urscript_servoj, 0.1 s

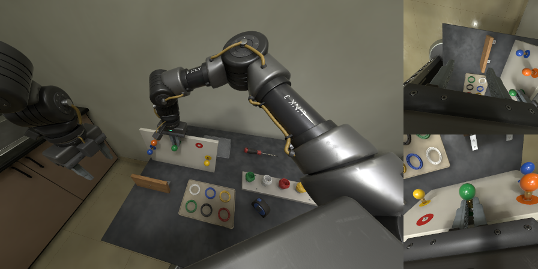R joints 108 1 -116 84 -68 19 -156, 558 -46 220, 4 -2 -100, 52 85 0, 11. L joints 126 29 -111 123 -71 25 56, 441 199 330, 0 0 -100, 81 -59 0, 64. Torso joints 784. Base. Head -19 45. Camera 128 -26 683, 68 -23 -70, -32 -95 0
servoj([1.8906, 0.0207, -2.0222, 1.4604, -1.1803, 0.3239, -2.7243]) # right
rq_move(229) # right
servoj([2.2032, 0.5120, -1.9383, 2.1411, -1.2423, 0.4355, 0.9725]) # left
rq_move(107) # left
set_torso([0.784])
set_base([0.000, 0.000, 0.0000])
set_head([-0.3234, 0.7775])

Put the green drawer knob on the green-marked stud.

servoj([1.8889, 0.0266, -2.0243, 1.4525, -1.1766, 0.3295, -2.7362]) # right
rq_move(255) # right
set_base([0.000, 0.000, -0.0001])
